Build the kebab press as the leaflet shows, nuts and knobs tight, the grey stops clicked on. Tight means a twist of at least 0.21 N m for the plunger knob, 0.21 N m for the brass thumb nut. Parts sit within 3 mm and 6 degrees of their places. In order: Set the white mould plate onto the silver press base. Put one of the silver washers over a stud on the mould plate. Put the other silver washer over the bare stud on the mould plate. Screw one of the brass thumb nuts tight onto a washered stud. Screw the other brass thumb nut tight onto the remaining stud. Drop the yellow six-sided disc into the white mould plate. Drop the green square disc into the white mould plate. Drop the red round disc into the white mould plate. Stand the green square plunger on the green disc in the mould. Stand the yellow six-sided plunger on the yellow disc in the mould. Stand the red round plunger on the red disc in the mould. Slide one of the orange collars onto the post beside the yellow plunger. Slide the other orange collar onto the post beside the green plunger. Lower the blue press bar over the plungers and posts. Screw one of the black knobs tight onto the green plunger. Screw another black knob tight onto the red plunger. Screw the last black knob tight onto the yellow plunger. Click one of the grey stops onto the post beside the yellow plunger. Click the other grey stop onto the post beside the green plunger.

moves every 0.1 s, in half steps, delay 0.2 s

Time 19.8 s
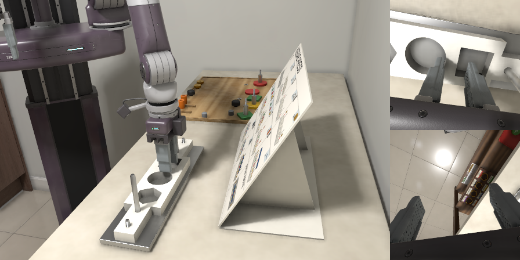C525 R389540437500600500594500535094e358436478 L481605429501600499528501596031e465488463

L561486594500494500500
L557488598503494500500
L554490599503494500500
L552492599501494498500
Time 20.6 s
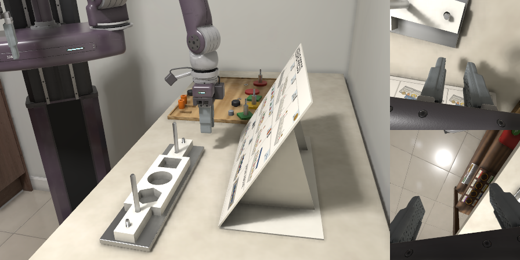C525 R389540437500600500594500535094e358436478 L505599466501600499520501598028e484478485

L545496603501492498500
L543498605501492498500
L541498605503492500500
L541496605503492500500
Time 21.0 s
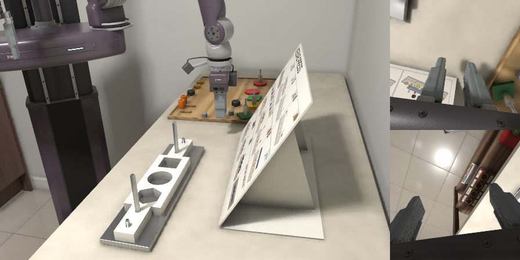C525 R389540437500600500594500535094e359436478 L516599487500600499515501599028e492476499

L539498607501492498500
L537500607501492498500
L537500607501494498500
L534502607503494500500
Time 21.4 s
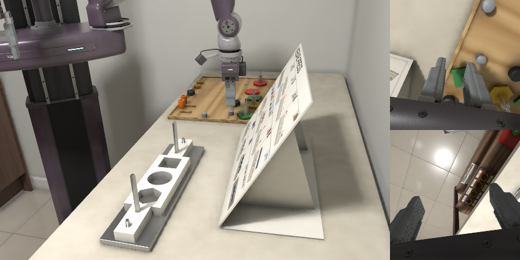C525 R389540437500600500594500535094e359436478 L525598509500600499509501600028e498477515

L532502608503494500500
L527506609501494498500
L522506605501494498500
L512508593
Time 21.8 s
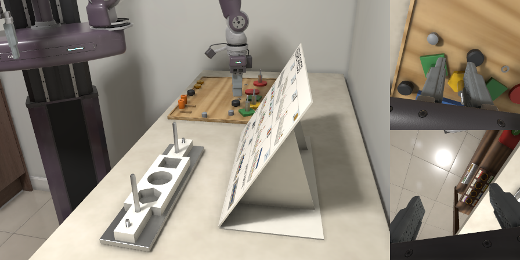C525 R389540437500600500594500535094e358436478 L532599531500600500505500600028e501479530

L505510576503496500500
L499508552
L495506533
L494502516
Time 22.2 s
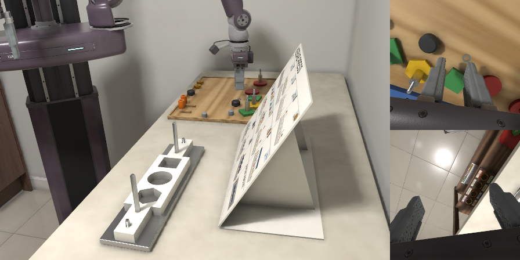C525 R389540437500600499594500535094e358436478 L535601551500600500501500600028e501483543

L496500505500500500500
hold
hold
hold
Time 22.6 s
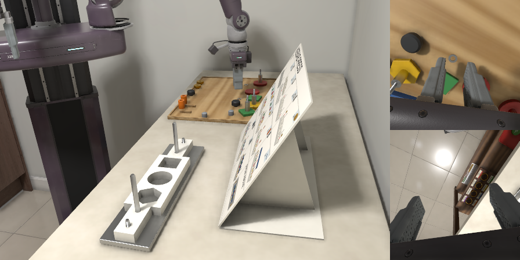C525 R389540437500600499594500535094e358436478 L534602555500600500501500600028e501484546

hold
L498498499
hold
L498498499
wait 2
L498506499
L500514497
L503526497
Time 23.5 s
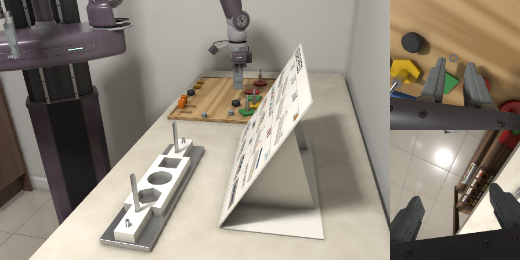C525 R389540437500600499594500535094e358436478 L535602555500600500501500600028e501484546

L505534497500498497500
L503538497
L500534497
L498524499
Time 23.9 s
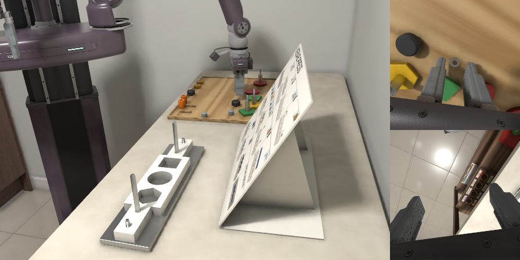C525 R389540437500600499594500535094e358436478 L535609554501600500500500600028e503489546

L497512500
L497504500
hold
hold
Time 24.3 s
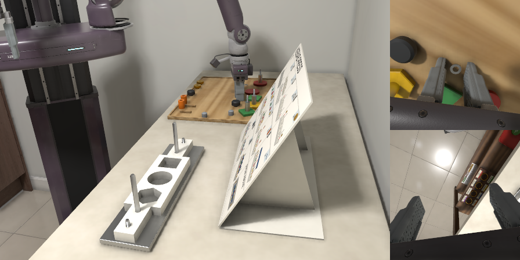C525 R389540437500600499594500535094e358436478 L536613554501600500500500600028e504493546

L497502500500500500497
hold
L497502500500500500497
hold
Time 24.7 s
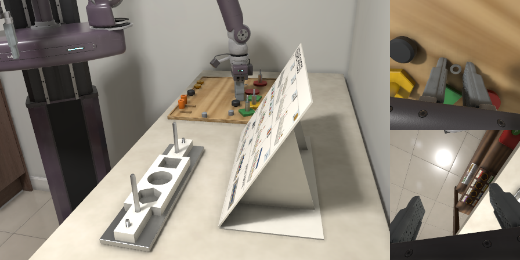C525 R389540437500600499594500535094e359436478 L536613554501600500500500600026e504493546

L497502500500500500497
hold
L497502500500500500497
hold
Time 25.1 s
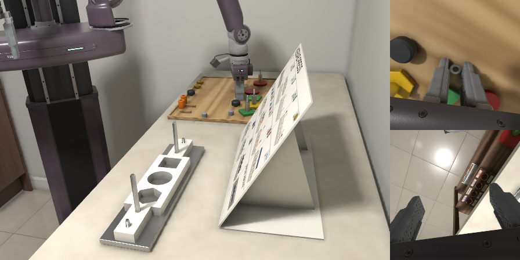C525 R389540437500600499594500535094e359436478 L536613554501600500500500600020e504493546

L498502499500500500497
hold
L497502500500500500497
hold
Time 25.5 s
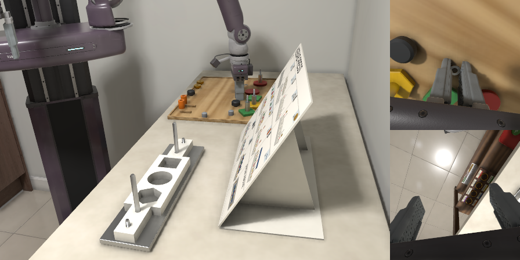C525 R389540437500600499594500535094e359436478 L536613554501600500500500600015e504493546

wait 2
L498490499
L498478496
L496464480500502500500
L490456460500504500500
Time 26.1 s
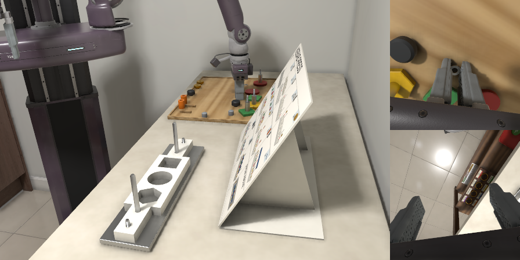C525 R389540437500600499594500535094e359436478 L536612554501600500500500600014e504493546

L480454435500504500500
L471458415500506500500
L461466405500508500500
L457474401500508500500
